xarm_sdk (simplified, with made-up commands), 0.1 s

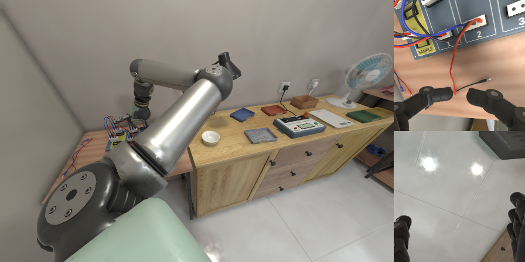R 323 -411 -5, 0 0 -100, 0 100 0, 126, tips 0 -75 145, 23 74 147, 0 74 147, -23 74 147. L 279 652 146, -25 27 -93, 58 -73 -37, 15, tips 0 18 129, 23 -100 131, 0 -15 131, -23 -102 129. Base. Head 45 38. Camera 115 61 551, 55 56 -62, 71 -71 0
right.set_servo_cartesian([322.7, -411.1, -5.5, 179.9, -0.1, -180.0])
right.set_gripper_position(850)
right.move_thumb(0.0, -75.3, 145.1)
right.move_index(23.0, 73.6, 146.7)
right.move_middle(0.0, 73.6, 146.7)
right.move_ring(-23.0, 73.6, 146.7)
left.set_servo_cartesian([278.6, 652.1, 145.9, -158.5, 1.7, 38.9])
left.set_gripper_position(104)
left.move_thumb(0.0, 17.8, 128.7)
left.move_index(23.0, -100.2, 131.4)
left.move_middle(0.0, -15.3, 130.7)
left.move_ring(-23.0, -102.5, 129.4)
base.move(0.0, 0.0, 0.0)
head.move(45.0, 38.1)

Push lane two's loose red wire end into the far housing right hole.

right.set_servo_cartesian([322.6, -411.2, -5.5, 180.0, -0.1, -180.0])
left.set_servo_cartesian([257.4, 647.5, 148.5, -161.3, -2.5, 61.9])
left.set_gripper_position(105)
left.move_thumb(0.0, 17.7, 128.8)
left.move_index(23.0, -103.1, 128.5)
left.move_middle(0.0, -15.2, 130.7)
left.move_ring(-23.0, -102.3, 129.6)
